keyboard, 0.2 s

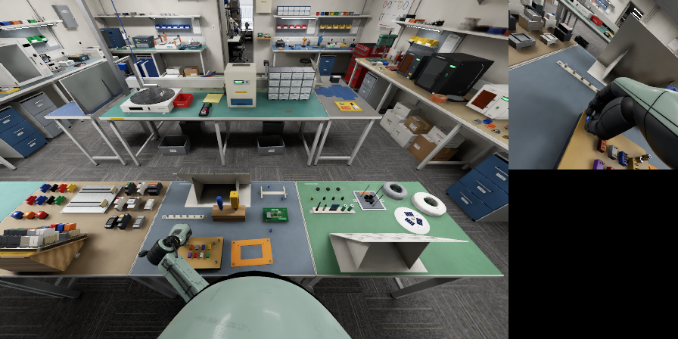R -364 871 356, -2 100 4, -2 -4 100, 8, tips 20 43 149, 31 73 150, 8 68 150, -14 50 70. Base. Head 0 45. Camera 933, 0 71 71, 100 0 0

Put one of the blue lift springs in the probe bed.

> z11 thumb 0 -7 0 index 0 7 0 middle 0 9 0 ring 0 -1 3
